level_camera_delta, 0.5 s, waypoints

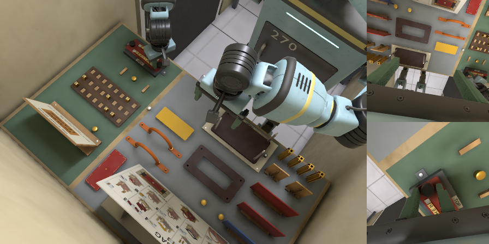R -4 1070 667, 0 100 -1, -86 0 -50, 33. L 148 717 315, 0 100 0, -77 0 64, 110. Base. Camera 1115, 8 93 36, 100 -9 0

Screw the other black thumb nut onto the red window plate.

R500500500500500500467 L500499500500500500500 B500500500
